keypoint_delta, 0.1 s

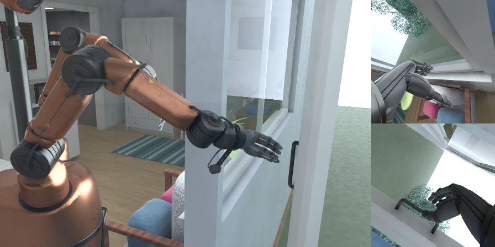R 235 298 759, 88 42 -24, 26 1 97, 27, tips 13 20 104, 18 59 105, 3 60 105, -10 60 102. L -43 320 1114, 0 100 0, -94 0 -33, 81, tips 13 10 103, 18 -89 104, 3 -89 105, -11 -90 102. Camera 1691, 0 27 96, 100 -1 0

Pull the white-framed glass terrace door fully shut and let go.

R512499497499501495501501504t500500500i500500500m500500500r500500500 L500500500
